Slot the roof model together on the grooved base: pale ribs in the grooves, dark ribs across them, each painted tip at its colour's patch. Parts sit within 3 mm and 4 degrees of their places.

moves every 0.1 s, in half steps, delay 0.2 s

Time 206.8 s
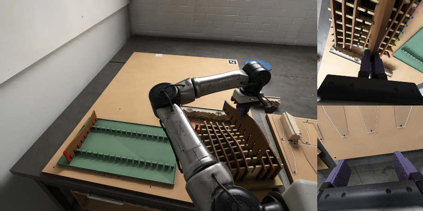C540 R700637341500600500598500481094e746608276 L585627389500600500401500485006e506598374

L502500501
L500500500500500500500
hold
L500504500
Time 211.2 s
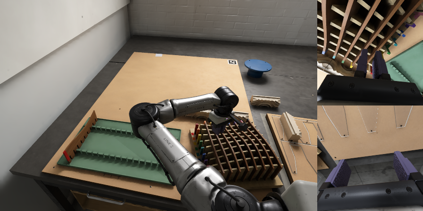C540 R700637341500600500598500481094e746609276 L561654390502600496413500451015e486612365

L362500504495440497500
L362498504496440495500
L362500504496440495500
L362500504499440495500
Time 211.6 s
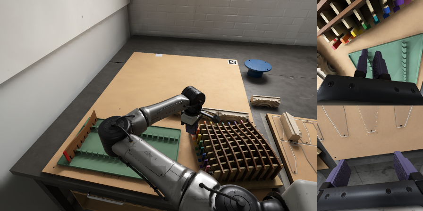C540 R700637341500600500598500481094e746608275 L531655391508600495442500418015e465611346

L362500504499440495500
L364500505499440495500
L361500505499440495500
L361500505500440496500
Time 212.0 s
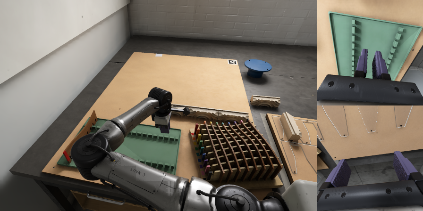C540 R700637341500600500598500481094e746608275 L502654392514599498483500401015e453609326

L361500505501440494500
L361500505501440494500
L361500505503438495500
L363500506504440498500
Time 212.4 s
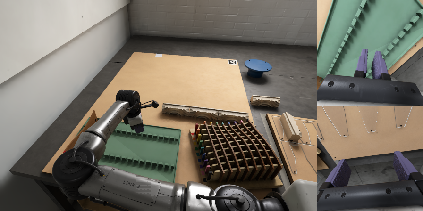C540 R700637341500600500598500481094e746608275 L473655393519598505527500404015e448607312

L363500506504440498500
L360500507505440496500
L360502507505440496500
L360512507504440498500
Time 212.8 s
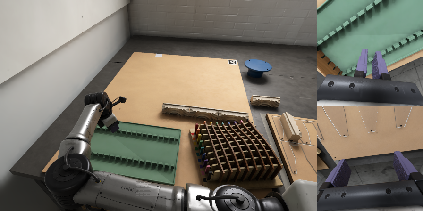C540 R700637341500600500598500481094e746608275 L443654394517597515567500425015e446606307

L362522508505440499500
L371530509505444499500
L386532506504450500500
L424526506503466502500
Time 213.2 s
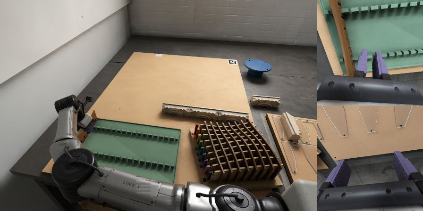C540 R700637341500600500598500481094e746608276 L414657396512596525592499461015e447608311

L457516505503482502500
L485508505
L497504505499498502500e503494511
L501502503
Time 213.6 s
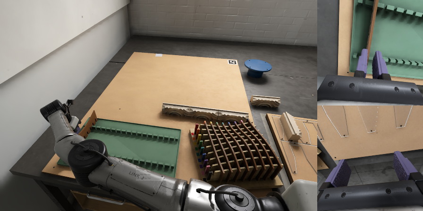C540 R700637341500600500598500481094e746608276 L399662396506595529598499482015e451611322

hold
hold
L501504498
L500510500
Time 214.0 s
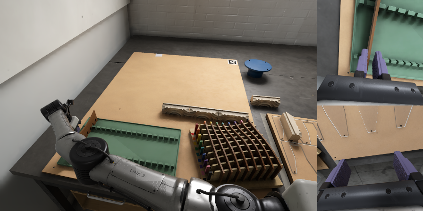C540 R700637341500600500598500481094e746608275 L399662397505596529598500482015e452611323

L500520500
L500530500
L501536498
L500534500
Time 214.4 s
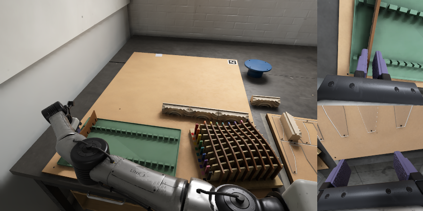C540 R700637341500600500598500481094e746608275 L399665397505596529598500482015e452611324

L500524500
L500514500
L500506500
hold
